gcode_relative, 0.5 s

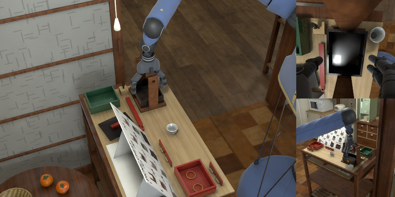R 791 -222 101, 1 -1 -100, -97 -25 -1, 128, tips 0 -76 177, 15 74 179, -15 74 178. Base. Camera 951 1257 1478, -8 -71 -70, -99 12 -1

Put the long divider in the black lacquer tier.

G91 G1 X-2.0 Y-0.2 Z0.6 A0.0 B0.0 C0.0 S128.3
